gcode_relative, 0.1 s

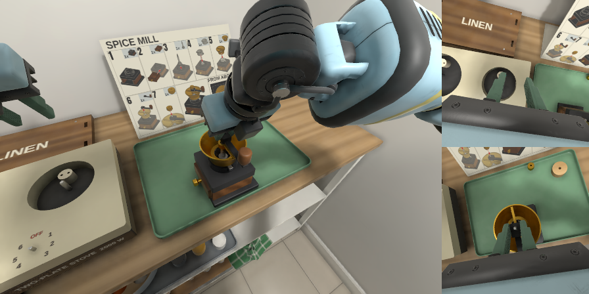R 481 -20 176, 44 21 -87, 40 -91 -2, 19. L 469 316 237, 46 21 -86, 41 -91 0, 37. Base. Head -2 46. Camera 206 -3 419, 69 -2 -72, -4 -100 0

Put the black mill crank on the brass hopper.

T1 G91 G1 X0.2 Y0.0 Z-4.2 A0.0 B0.0 C0.0 S0.2
